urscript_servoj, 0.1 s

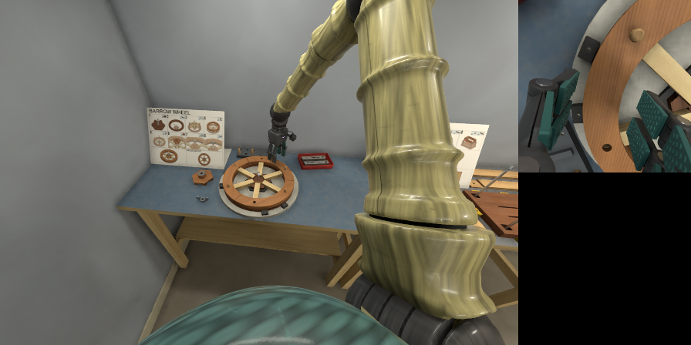R joints 137 20 -3 98 -20 -38 -24, 758 -418 84, 1 0 -100, -40 92 0, 61. Torso joints 649. Base. Head -24 43. Camera 125 -35 645, 67 -30 -68, -41 -91 0
servoj([2.3854, 0.3494, -0.0541, 1.7026, -0.3501, -0.6672, -0.4125])
rq_move(117)
set_torso([0.649])
set_base([0.000, 0.000, 0.0000])
set_head([-0.4242, 0.7481])

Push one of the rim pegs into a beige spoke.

servoj([2.3728, 0.3186, -0.0108, 1.6004, -0.3311, -0.7691, -0.4247])
rq_move(197)
set_base([0.000, 0.000, -0.0002])
